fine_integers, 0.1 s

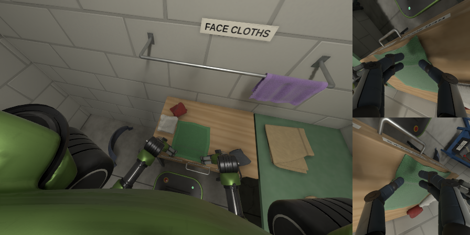R 303 -120 849, 10 48 -87, -56 75 35, 30, tips 0 -24 145, 12 23 147, -12 23 146. L 302 95 849, 10 -51 -86, 58 73 -36, 30, tips 0 24 146, 12 -23 147, -12 -23 147. Base. Head 14 60. Camera 95 16 1638, 49 12 -87, 24 -97 0
30329,-11967,84948,-7980,27126,6589,2991,0,-2391,14542,1152,2307,14653,-1151,2314,14632,30238,9478,84890,8150,26827,-6868,2997,0,2405,14552,1152,-2289,14665,-1151,-2315,14678,0,0,0,2434,10464

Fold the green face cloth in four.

30106,-11674,84688,-10554,26849,5543,3002,0,-2399,14537,1151,2319,14648,-1151,2326,14626,30094,9217,84624,10625,26573,-5692,2988,0,2366,14549,1151,-2301,14659,-1151,-2327,14672,6,-7,-1,2437,10465
